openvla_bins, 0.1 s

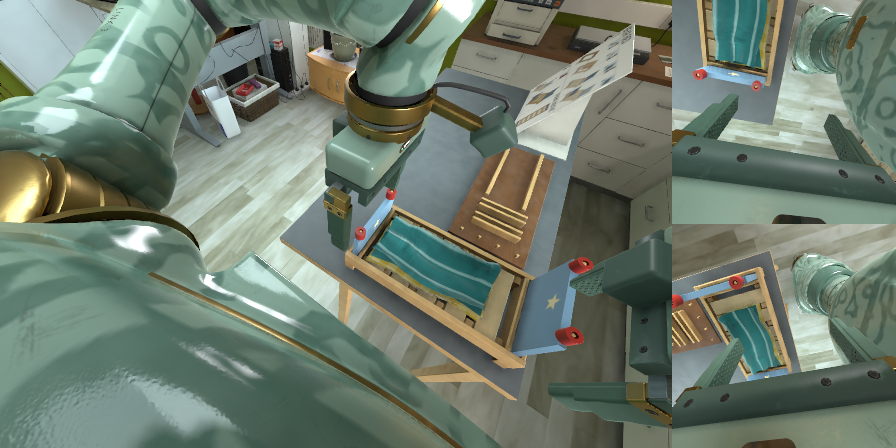R 232 104 225, 0 56 83, -60 66 -45, 110. L 41 -21 305, 0 56 83, -60 66 -45, 110. Base. Head 37 56. Camera 544, 0 -56 -83

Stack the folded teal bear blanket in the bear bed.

done
